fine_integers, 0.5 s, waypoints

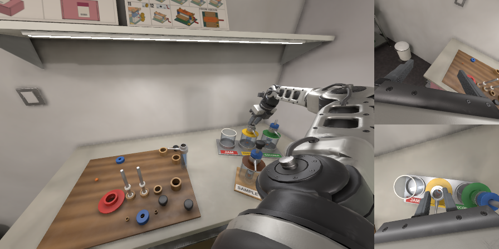R 246 -791 1038, 33 -21 -92, -56 -83 -1, 30. L 450 247 1169, 82 -17 -54, -20 -98 1, 110. Base. Head -48 29. Camera 101 -67 1371, 59 -65 -48, -74 -67 0
24629,-79136,103802,28474,-8843,5776,3000,45001,24720,116862,26565,-2581,14484,11000,0,0,0,-8336,4998

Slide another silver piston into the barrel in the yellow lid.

25207,-78203,104544,28413,-8817,5882,3000,45002,24720,116860,26566,-2580,14483,11000,12,-7,4,-8333,4998
